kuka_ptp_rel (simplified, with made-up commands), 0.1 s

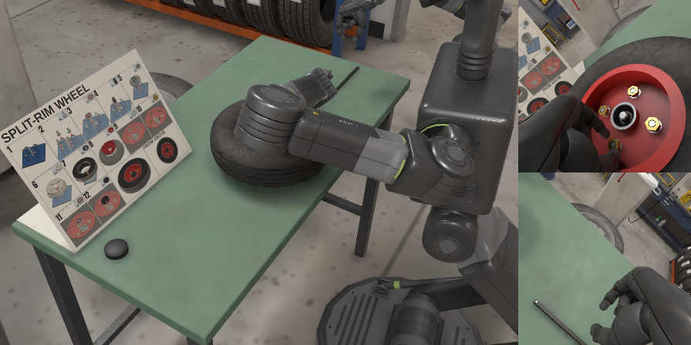R joints 143 101 -114 126 -100 80 -153, 369 -417 169, 0 1 -100, 100 0 0, 10, tips 15 29 124, 15 64 125, 7 43 74, -10 41 66, -21 39 60. L joints 118 24 -112 124 62 -72 102, 424 29 90, 0 0 -100, -100 10 0, 10, tips 19 -29 123, 15 -63 125, 7 -45 62, -10 -43 56, -22 -42 51. Torso joints 243. Base. Camera 42 1039 940, 29 -69 -66, -92 -39 0

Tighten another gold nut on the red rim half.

R: PTP_REL {A1 -0.17, A2 0.05, A3 -0.23, A4 0.04, A5 -0.19, A6 -0.24, A7 0.03}
L: PTP_REL {A1 -0.25, A2 -1.28, A3 -0.03, A4 -0.62, A5 0.60, A6 -2.13, A7 3.59}
L: GRIP(11.0)
SET_torso({t1 1.4})
